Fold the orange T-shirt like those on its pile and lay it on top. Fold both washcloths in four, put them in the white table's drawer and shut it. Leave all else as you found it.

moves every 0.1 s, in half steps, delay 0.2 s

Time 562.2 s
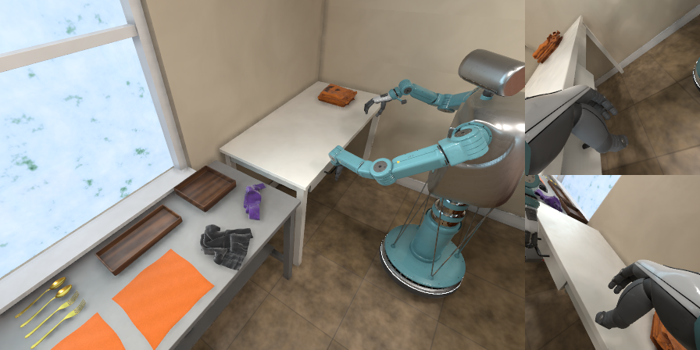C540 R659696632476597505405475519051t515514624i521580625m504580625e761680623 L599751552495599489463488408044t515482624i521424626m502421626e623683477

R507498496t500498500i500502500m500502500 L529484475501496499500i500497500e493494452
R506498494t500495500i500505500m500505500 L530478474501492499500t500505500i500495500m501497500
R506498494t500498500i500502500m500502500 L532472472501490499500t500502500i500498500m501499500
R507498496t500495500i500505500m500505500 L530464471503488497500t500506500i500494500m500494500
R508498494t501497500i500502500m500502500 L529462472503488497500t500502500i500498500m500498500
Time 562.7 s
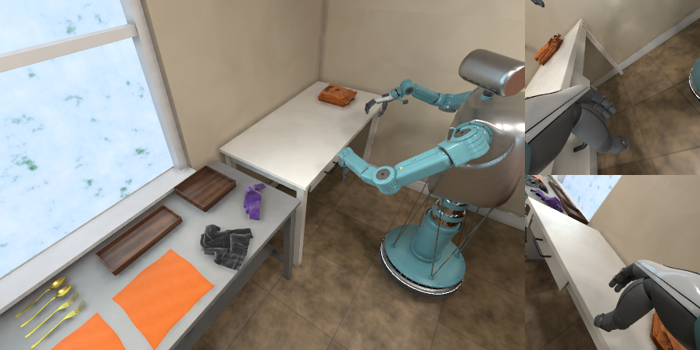C540 R660696630476597505405475519060t515510625i521585625m504585625e763680622 L607748546496599490467489406052t515487625i521420626m504419626e622683463

R508498494t501495500i500505500m500505500 L526462478504488498500t500507500i500493500m500493500
R508498494t500497500i500502500m500502500 L524464481503488500500t500503500i500498500m500498500
R507498493t500495500i500505500m500505500 L518462481503488500500t500507500i500493500m500493500
R507498493t500497500i500502500m500503500 L515462484503486497500t500503500i500497500m500497500
R507498493t500495500i500505500m500505500 L514460486503486497500t500506500i500494500m500494500
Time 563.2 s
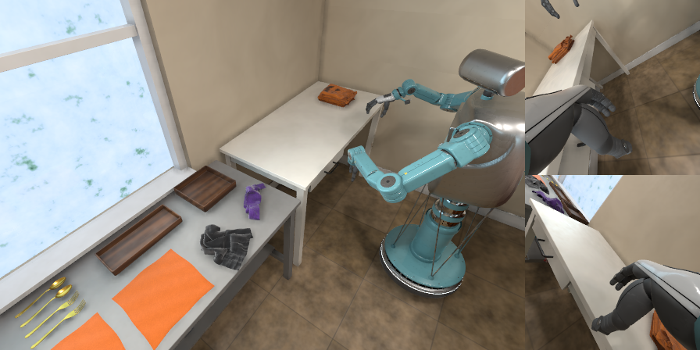C540 R662695629476597505405475519071t515504625i521590625m504590625e765679622 L615738539498600492477492403065t515493625i521413626m504413626e621680450

R508498494t500497500i500503500 L514458486503484500500
R507498496t500496500i500504500m500504500 L512456487503484500500t500506500i500495500m500494500
R507498496t500497500i500503500 L512454487504482498500i500496500
R506498494t500496500i500504500m500504500 L510456487504482498500t500505500i500495500m500495500
R506498494 L511456488503484500500m500496500
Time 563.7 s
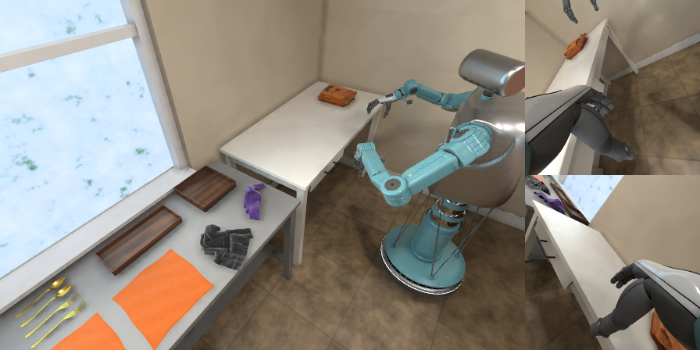C540 R664694627476597505405475519083t515498625i521596625m504596625e767679622 L619727535499600495491495401080t515501625i521406626m504406626e621677442

R504498496t500496500i500504500m500504500 L510460490503484500500t500504500i500496500m500496500
R506498497 L507464490503486500500t500504499i500496499m500496499
Rt500496499i500503499m500504500 L505470491503488500500t500504499i500497499m500496499
R503500497 L504474493503490500500i500498499
Rt500496499i500503499m501504500 L504482496503492500500t500503499i500495498m500496500
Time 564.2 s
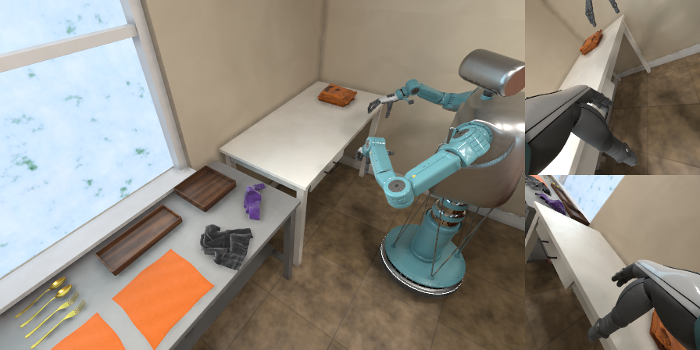C540 R666694626476597505405475519095t515492624i522603625m504601625e768678622 L622716532500600498506498400094t515507624i522398625m504399626e621673437

R501500499 L504488498i500494498
L501494499500498500500
Rm500501500
hold
hold
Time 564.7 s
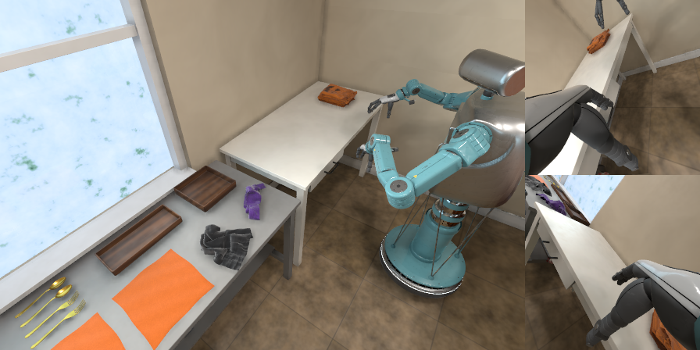C540 R666694625476597505405475518096t515488623i522605625m504606626e769678622 L622711531500600500513500401096t515512623i521398625m504394625e621672435

hold
hold
hold
hold
hold
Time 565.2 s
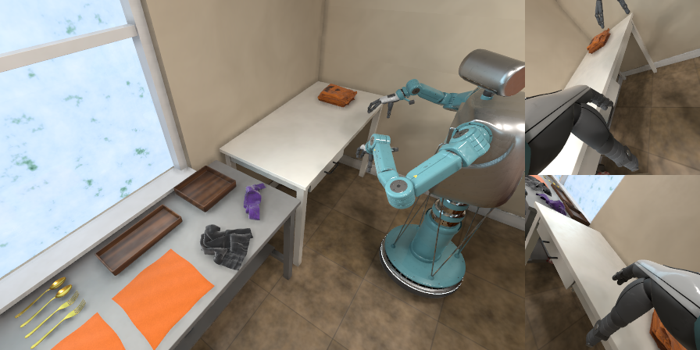C540 R666694625476597505405475518096t515487623i522605624m504606626e769678622 L622711531500600500513500401096t515512623i521397625m504394625e621672435

hold
hold
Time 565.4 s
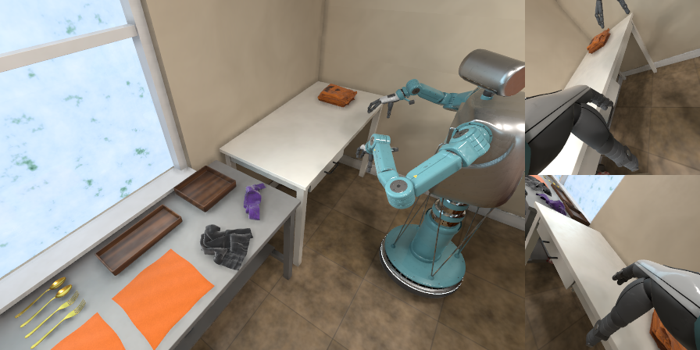C540 R666694625476597505405475518096t515487623i522605624m504606626e769678622 L622711531500600500513500401096t515512623i521397625m504394625e621672435

hold
hold
hold
hold
hold
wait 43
done
